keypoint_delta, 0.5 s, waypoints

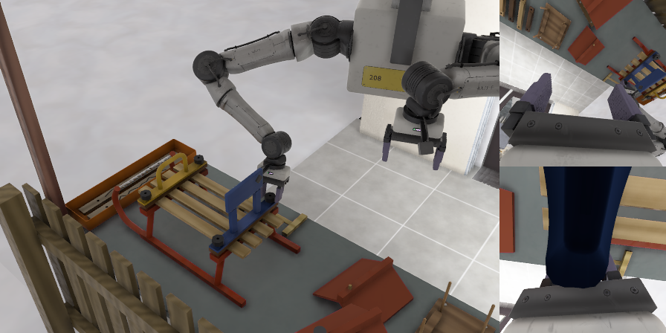R 46 1094 1250, -11 96 -26, -92 0 40, 44. L 333 673 888, 0 100 0, -95 0 31, 94. Base. Camera 1298, -1 62 79, 100 2 0

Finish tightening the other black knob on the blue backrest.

R515460500524501489477501511 L500500500 B500500500
